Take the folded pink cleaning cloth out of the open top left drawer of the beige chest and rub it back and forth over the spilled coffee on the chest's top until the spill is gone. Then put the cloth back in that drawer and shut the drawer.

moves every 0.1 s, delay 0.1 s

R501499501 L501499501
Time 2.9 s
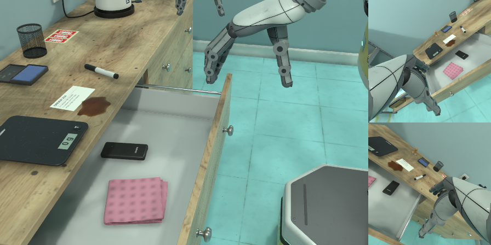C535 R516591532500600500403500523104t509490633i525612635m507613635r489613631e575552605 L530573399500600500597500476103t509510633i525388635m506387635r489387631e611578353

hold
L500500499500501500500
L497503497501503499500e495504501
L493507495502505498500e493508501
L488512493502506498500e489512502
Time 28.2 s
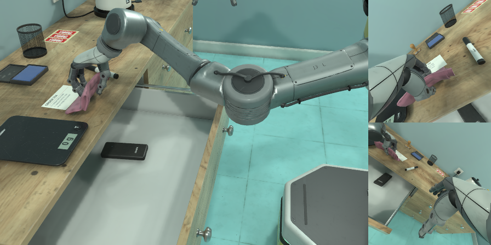C535 R528591554500600500403500523104t509490633i525612635m507613635r489613631e590552626 L441630487495600502597506477023t516466633i524427635m506426634r490425632e538602428

L505503499t496475490m500508498
L493503501t496474489
L482504504t496474490
L475504505t496473490i499513496m500506499r499503499
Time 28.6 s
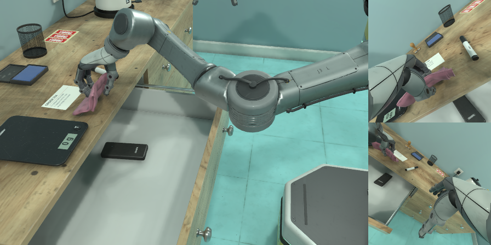C535 R528590554500600500403500523104t509490633i525612635m507613635r489613631e590552626 L444630486495600501597505477023t516467633i524428635m507426634r490426631e538602426

L477504505t496473489
L484504504t496473489m500505499
L497505501t496472489
L509505498t496472489
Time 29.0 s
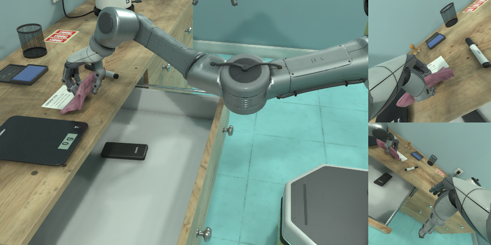C535 R528591554500600500403500523104t509490633i525612635m507613635r489613631e590553626 L435630488497600501597504476023t516468633i524429635m507427634r489426631e536598436

L520504495t496473489
L527504493t496473490
L525503493t496474490i499515496m500507499
L519502495t496474490r500503499
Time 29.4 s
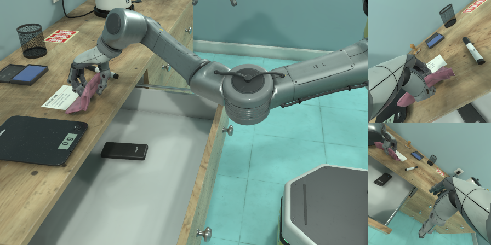C535 R528591554500600500403500523104t509490633i525612635m507613635r489613631e590552626 L441630487495600501597506477024t516466633i524427635m507426634r489425631e538602428

L512496498t496474490
L507487499t496474490
L506472498t495475490e496482500
L510460498t496474489i498517495m499509497
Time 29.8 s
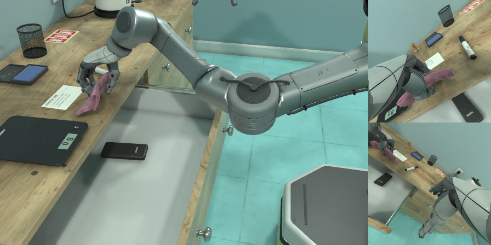C535 R528591554500600500403500523104t509490633i525612635m507613635r489613631e590552626 L447628486496600501597504477021t516465632i525428635m507427635r489425631e539603423

L522460496t496474489
L533468493t496474490m500508498
L541481488t496474490
L545491483t496474489
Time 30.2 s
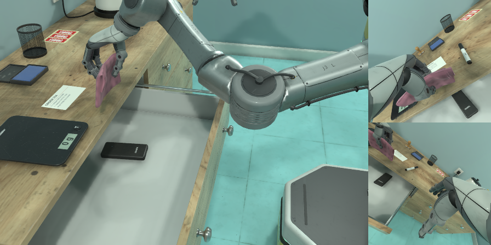C535 R528591554500600500403500523104t509490633i525612635m507613635r489613631e590552626 L455613483496600501597504477020t516465632i524428635m507428634r489426631e540596417

L545498477t495474489i499516495
L542500471t495474489e522501460
L539501466t495474489e525500459
L536501463t495474489
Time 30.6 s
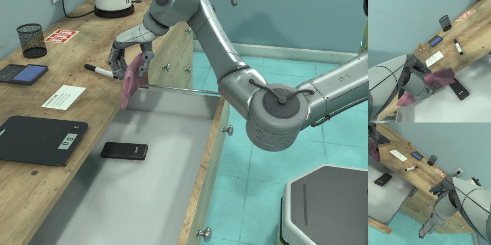C535 R528591554500600500403500523104t509490633i525612635m507613635r489613631e590552626 L473611474495600501597505477020t516465632i525428635m507428635r489426631e548598401

L533501464500500498500t495474489
L530501467t495474489
L523501475t495474489
L516500483t495474489
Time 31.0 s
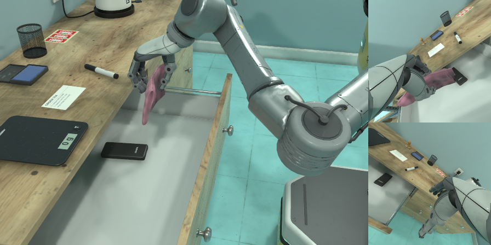C535 R528590554500600500403500523104t509490633i525612635m507613635r489613631e590553626 L486612459496600501597504477020t516464632i525428635m507428635r489426631e560597384

L508499491t495474489
Lt495474489
Lt495474489
L501499501t495474489m499508497
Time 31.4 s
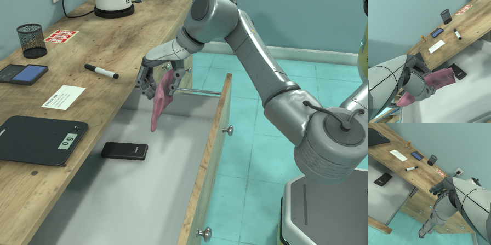C535 R528591554500600500403500523104t509490633i525612635m507613635r489613631e590553626 L490612454497600501597503477020t516464632i525428635m507428635r489426631e564596379

L501500500t495474489
L501504495499500498500t495474489
L501510488499500495500t495474489
L501519480498500491500t495474489
